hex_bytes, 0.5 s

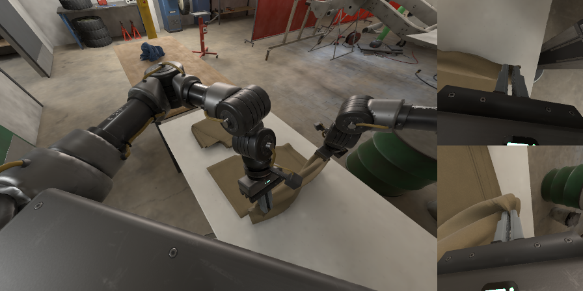R 461 519 357, 38 89 26, 74 -46 49, 4. L 135 433 119, 28 87 -42, -84 0 -55, 9. Base. Head 15 52. Camera 665, 0 79 61, 100 0 0

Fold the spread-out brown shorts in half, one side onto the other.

6E982080F8027D9854FFF8667EA83D7C87F584BF2182480082E800800
